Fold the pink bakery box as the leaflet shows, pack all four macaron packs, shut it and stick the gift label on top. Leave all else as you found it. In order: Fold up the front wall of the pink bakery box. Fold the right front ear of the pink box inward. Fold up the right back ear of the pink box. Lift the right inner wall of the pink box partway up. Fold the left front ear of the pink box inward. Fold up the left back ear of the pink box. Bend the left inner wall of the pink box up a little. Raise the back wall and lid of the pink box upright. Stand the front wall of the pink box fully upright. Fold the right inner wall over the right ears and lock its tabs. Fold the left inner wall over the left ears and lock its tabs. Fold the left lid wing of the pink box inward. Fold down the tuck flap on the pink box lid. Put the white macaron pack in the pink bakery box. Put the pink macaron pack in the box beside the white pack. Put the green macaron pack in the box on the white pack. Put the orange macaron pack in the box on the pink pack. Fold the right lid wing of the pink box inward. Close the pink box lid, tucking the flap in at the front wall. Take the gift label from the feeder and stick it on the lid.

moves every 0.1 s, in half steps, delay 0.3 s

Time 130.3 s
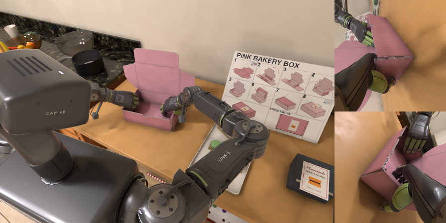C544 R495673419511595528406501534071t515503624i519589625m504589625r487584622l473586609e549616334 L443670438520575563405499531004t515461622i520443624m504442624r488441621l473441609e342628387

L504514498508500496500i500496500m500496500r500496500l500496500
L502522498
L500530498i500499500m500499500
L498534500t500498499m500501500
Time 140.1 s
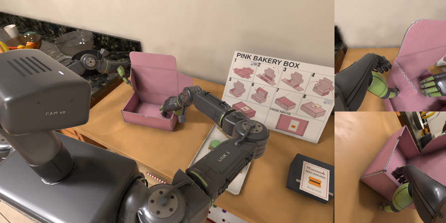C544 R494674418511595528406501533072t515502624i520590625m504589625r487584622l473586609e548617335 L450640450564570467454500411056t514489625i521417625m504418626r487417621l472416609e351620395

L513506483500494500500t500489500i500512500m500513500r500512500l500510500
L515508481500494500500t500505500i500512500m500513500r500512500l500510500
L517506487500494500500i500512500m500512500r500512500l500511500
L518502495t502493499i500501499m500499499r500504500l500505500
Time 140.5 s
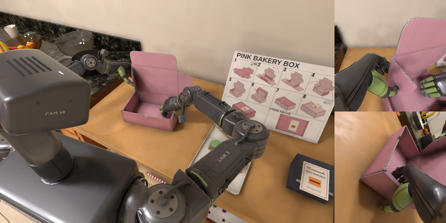C544 R494674418511595528406501533072t515502624i520590625m504589625r487584622l473586609e548617335 L451640450564570468455500411041t515482625i521426625m504427626r487426621l473424610e351620395

L520500501t503485498i500497499m500496499
L520500503t504481497i500498499m500498499r500502500l500502500
L518500503t502488498i500503500m501503499
L512498505i500506499r501504499
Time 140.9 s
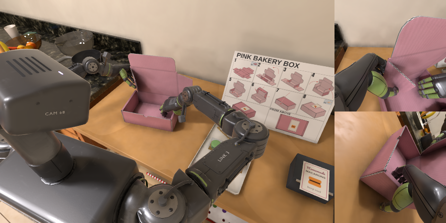C544 R494674418511595528406501533072t515502624i520590625m504589625r487584622l473586609e548617335 L454642447565570471459501409032t513485625i521437625m504437626r487438622l472435610e351620395

L508496504t500495499i499507498m500504499r501505498l500502500
L506496504t500494499i499506498m500504499r501505498
Lt501493499i500505499r500503499l500502500
Lt501492498i500505499m500503500
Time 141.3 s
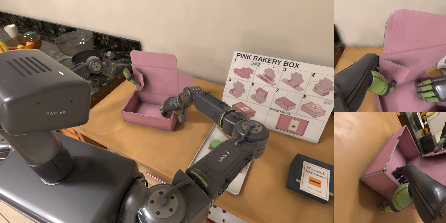C544 R494674418511595528406501533072t515502624i520590625m504589625r487584622l473586609e548617335 L457642448565570470459500409017t515469623i521437625m504437624r488440621l473437610e354620397

L502498500t501491498i500506499m500503500r500502500l500502500
Lt501490497i500507498m500504499l500503500
Lt501489497i500508498m500504499r500499501
Li500508498m500504499r500500501l500503500
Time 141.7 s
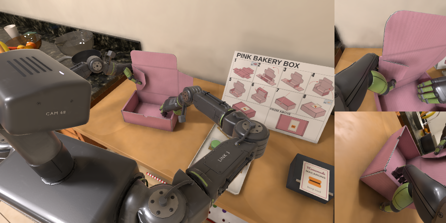C544 R494674418511595528406501533072t515502624i520590625m504589625r487584622l473586609e548617335 L458642449565570470459500409010t515466622i521440624m504440624r488443620l473439610e354620397

Lt500490497
Li500509497m500504499r500501500l500502500
Lt500489496m500505499r500501499l500502499
Lt500488496i499509497r500501499
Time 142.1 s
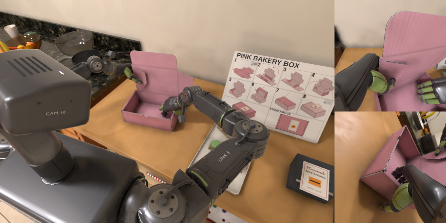C544 R494674418511595528406501533072t515502624i520590625m504589625r487584622l473586609e548616335 L458642449565570471459500409004t515463622i521443624m504443624r488443621l473443610e354620397

hold
L502498498t500487496i499509497m501505498l500501500
L502498496
hold
Lt501485495i500510497m500506498l500501500
Lt501482493i500512496m500507497
L504498498t501480492i499513495m500508496
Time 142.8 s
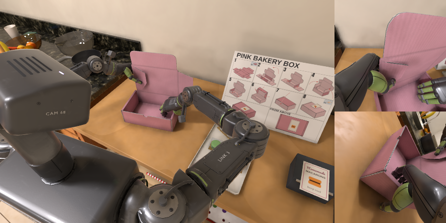C544 R494674418511595528406501533072t515502624i520590625m504589625r487584622l473586609e548616335 L458641449565570471459500409004t514463623i521444624m505444624r488445620l473446609e354620397

Lt500489496i499506497m500504498
Lt500499500i500499500m500499500
Lt500502500i500497500m500497500r500498500l500497500
L502498498t500504500i500496500m501496500r500495500l500495500
Lt500504500i500496500m500496500r500495500l500494500
Lm500497500r500496500
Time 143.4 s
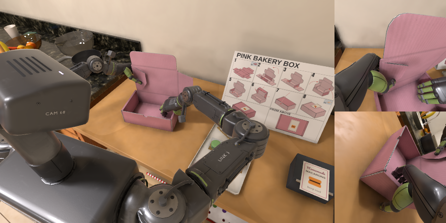C544 R494674418511595528406501533072t515502624i520590625m504589625r487584622l473586609e548616335 L458641449565570471459500409006t514464623i521443625m504444625r488445620l473446609e354620397

Li500498500
Lt501500499
L488484505t502500499e492488498
L463458516i500501500
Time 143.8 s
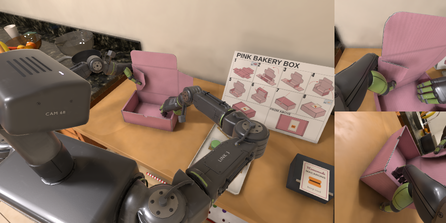C544 R494674418511595528406501533072t515502624i520590625m504589625r487584622l473586609e548617335 L458641449565570471459500409016t513469624i521438625m504439625r488439620l473440609e354620397

L447434521502500500500t502509500i500492500m500490500r500490501l499487501
L445422515506498504500t501511501i500491501m500489501r500489501
L454408498514496509500i500492500l500488500
L465390478523492515500t500502501
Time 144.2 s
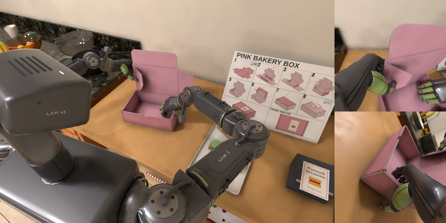C544 R495674418511595528406501533072t515502624i520590625m504589625r487584622l473586609e548616335 L451634452565570471459501409021t515472623i521436625m504437625r488436621l473437609e352617396

L476380465529490520500e479438487
L482378459531488522500i500499500
L496392460531488522500
L520412463531488522500
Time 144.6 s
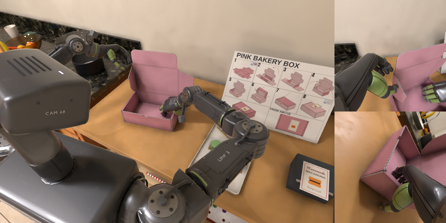C544 R494674418511595528406501533072t515502624i520590625m504589625r487584622l473586609e548616335 L443615450560578483462509408037t515480624i521429625m504428626r488428621l473426609e348610394

L552438467531488522500
L582466470529490520500
L608488471529490520500
L621502474529490520500e609460532
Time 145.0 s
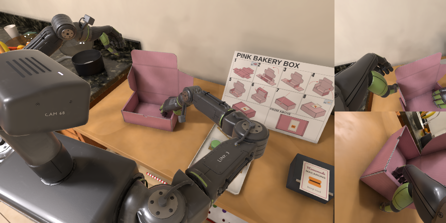C544 R494674418511595528406502533072t515502624i520590625m504589625r487584622l473586609e548617335 L443594443548588508468526409036t516479624i521428625m504428626r488428621l473425609e348598394

L601506479523492515500e593468521
L551502489e548484508
Rr500506500l500501500
Rt500502500i501498500m500501500l500506499
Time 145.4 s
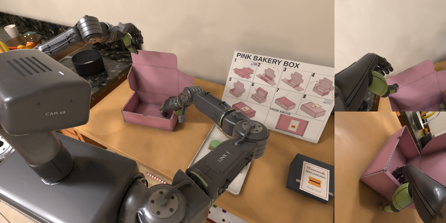C544 R495674418511595528406501533072t515502624i520590625m504589625r487584622l473586609e548617335 L466592438534589530470540414036t516479624i521428625m504428626r488428621l473425609e367589400

Ri502498501 L494500500
Ri502498501 L504512508
L511532521
L516548531498500500500
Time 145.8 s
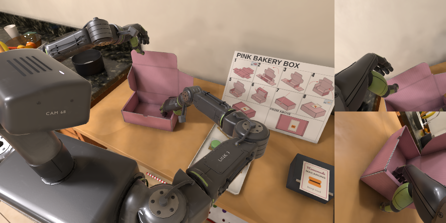C544 R495674418511595528406501533071t515503624i520590625m504589625r487589622l473590609e548616335 L469593437532589533471542414036t516479624i521428625m504428626r488428621l473425609e373587401

Ri503497501 L516552535
L513540527498500500500
Ri503497500 L505520510
hold
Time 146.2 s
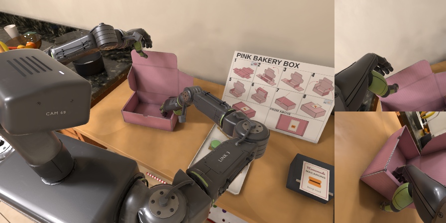C544 R495674418511595528406501534071t515504624i520590625m504589625r487590622l473592608e548616335 L472602443532589532471541414036t516479624i521428625m504428626r488428621l473425609e375592403

Ri502497500 L498498498
Ri502496501 Lt499495500i500504500m500506500r499504500l500504500
hold
Lt500495500i500504500m500506499r500504500l500505500
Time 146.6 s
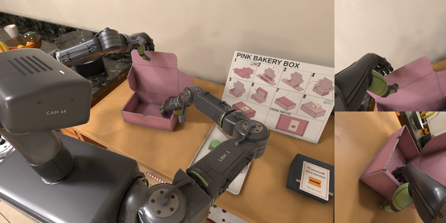C544 R495674419511595528406501534071t515504624i521590625m504589625r487590622l473592608e548616335 L473604445532589531471541414036t516479624i521428625m504428626r488428621l473425609e376593403

Rt500500501 Lt500496500i500504500m500506499r500504500l500505500
Ri502495501 Lt500496500i500504500m500505500r500504500l500505500
Rt501500501 Lt500496500i500504500m500504500r500504500l500505500
Lt500496500i500504500m500504500r500504500l500505500
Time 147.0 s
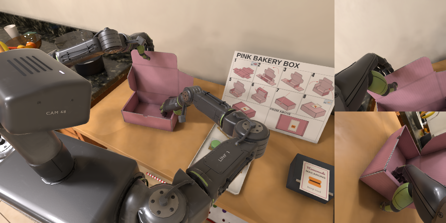C544 R495673419511595528406501534071t515504624i521590625m504589625r487590622l473592608e548616335 L473604445532589531471541414024t515473624i521433625m504435625r487433621l473431609e376593403

Rt501501500 Lt500496500i500504500m500505500r500504500l500505500
Ri503495501 Lt500496500i500504500r500504500l500505500
Lt500495500i500504500m500505500r500505500l500506500
Lt500495500i500504500m500505500r500505500l500506500
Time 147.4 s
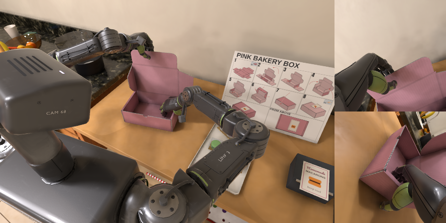C544 R495673419511595528406501534071t515504625i521590625m504589625r487590622l473592608e548616335 L473604445532589531471541414014t515469624i521438625m504441625r487438621l473437609e376593403

Rt500500499 Lt500495500i500504500m500505500r500505500l500506500
Lt500495500i500504500m500504500r500505500
Rt499500499i502494500 Lt499500500i500505500r500505500l500501500
Lt500500499i500505500m500500499
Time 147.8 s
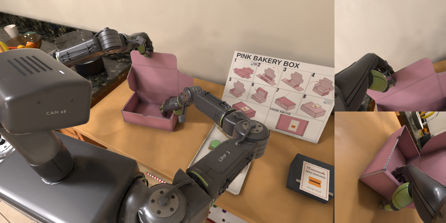C544 R495673419511595528406501534070t516505625i521590626m504589625r487590622l473592608e548616335 L473604445532589531471541414004t515464625i521442625m504446625r487443621l473443610e376593403

Lt500496499i500501500m500501499r500505500l500502499
Lt502481494i500506497m500504498
Lt503468486i499512493m500509496r501504498l500502499
Lt505461479i499517491m501511494r502507497l501502499
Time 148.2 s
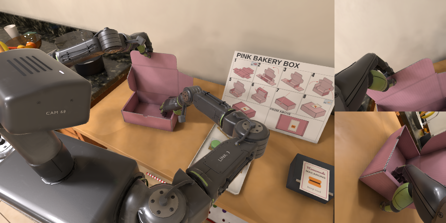C544 R494673419511595528406501534070t515504624i521590625m504589625r487590622l473592608e548616335 L473604445532589531471541414002t515464625i521447626m504448625r487449622l472445610e376593403

Rt500500501 Lm501511494l502503499
R500498498500500500500i502494501 Lt505464481r501507497
Li502517492l501503499
L500498498
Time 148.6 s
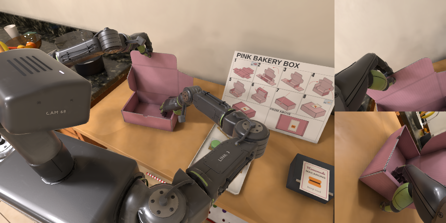C544 R494673419511595528406501534070t515504624i521590625m504589625r487590622l473592608e548616335 L473604445532590531470541414000t515460624i518447624m505448625r487449622l472445609e376593403

R498500498i499501500 Lt504465481
Ri499502500
R498502496i499503500
R498510494498500494500i499503500 L504496496
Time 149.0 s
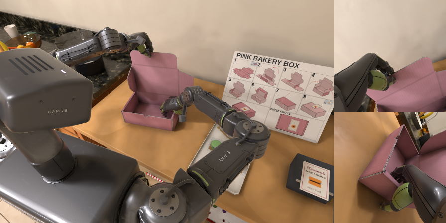C544 R495673419510595529406500534068t515504625i523585626m504589625r487590622l473592608e549617334 L472604445532590531470541414000t517460624i523447625m505449625r487449622l473446609e375593403

R500520492494500492500t500501500i499504500 L506496492502498498500
R500524492494500492500 L501498478510498495500r502507496
Ri501504500 L492502464518500491500
Rt501501500i502505500 L488510453525500487500
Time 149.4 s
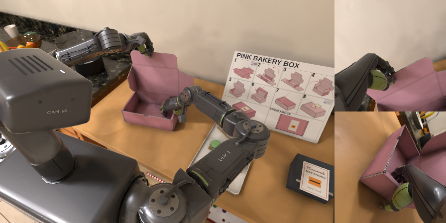C544 R495673419512595528406502534069t515504625i520586626m504589625r487590622l473592608e549616334 L473604445532590531470541414000t517460624i524447625m505449625r487449622l473446609e376593403

L487518449529502485500
Ri503506500 L487530447531504484500
L489542449533504484500e470548496
Ri504507500 L494554460533504484500e478552497
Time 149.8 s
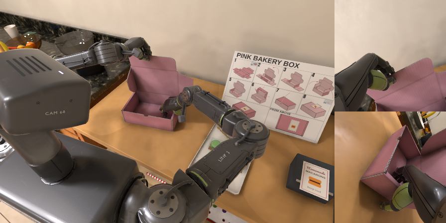C544 R495673418512595528406502534068t515505625i519587625m504589625r487590622l473592608e548616335 L470605437538582544474555421000t517460624i524447625m505449625r488449622l473446609e372596403

L499564474531504486500t504464480r500505498l500502500
Ri505507500 L503576486527506487500
L506578496527506487500
Rt500499500i506508500 L506566500525506487500i496514493
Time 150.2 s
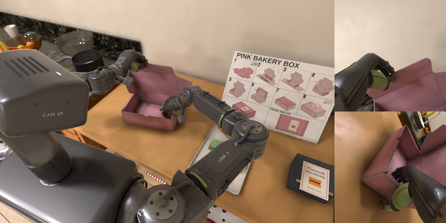C544 R495673418513595528406503534068t515505625i519587625m504589625r487590622l473592608e548616335 L467609428549562562480577439000t517459624i524447625m505448625r488448622l473446609e365604402

L508560502520506491500e498550492
Rt500499499i506508499 L510554507512506493500i496515493r502507497l500501500e500534494
L509550510504506496500t504469485i497513494m500512495r502507497
Ri506508499 L510542508t501488496i498505498m500505498r501504499
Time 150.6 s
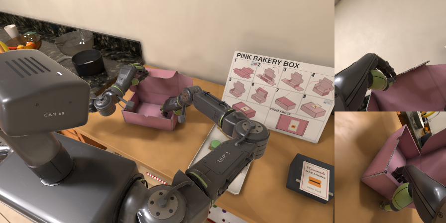C544 R495673418513595528406502534069t515505625i520588625m504589625r487590622l473592608e548616335 L467618427555541572487590459000t515461624i523449624m504445626r487445623l473448609e362618400

L508534504492504502500t500501500i500499500m500501500r499501500l500499500
Rt499500500i506508500 Lt501502500i501498500m501500500r500499499
Lt502502499i501496499m501498498r500498499l500497500
Rt500500501 Lt502507499i501488500m500492499r500492498l500488500
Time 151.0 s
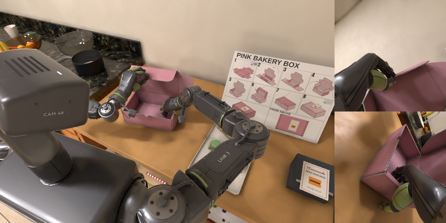C544 R495673418513595528406502535070t515504624i521588625m504589625r487590622l473592608e548616335 L467623428557533575489594467005t514464625i522447625m504441627r486441624l473447609e362623399

Ri505508500 Lt501508499i500488501m500493498r501493497l500489500
L500504502t500506500i499492501m499495498
Ri505508500 Lt500501500i498498501r502499498l500495500
Lr501501499
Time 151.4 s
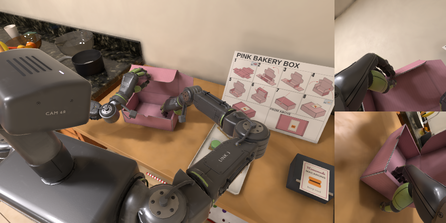C544 R495673418512595528406502535070t515504624i521589625m504589625r487590622l473592608e548616335 L468625428558535574488593465017t515469624i523440624m505434626r486433623l473440609e362623399

L498500502498500500500t500499500m500503499r501502499l499497500
Ri505508500 L496488498490498503500r501503500
L494474492482496507500m500504500r500504500
L494478492486498505500m500504500
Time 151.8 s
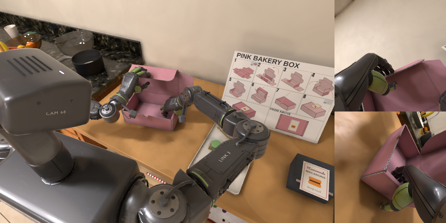C544 R495673418512595528406502535070t515504625i521589625m504589625r487590622l473592608e548616335 L468625428559535573488593464024t515472624i521434626m504431625r488431620l473433609e362623399

Lm500504500r500503500
hold
Ri504508500 Lm500503500r500502501
L498500500496498502500t500504500i500496500m500498500r500498501l500496500
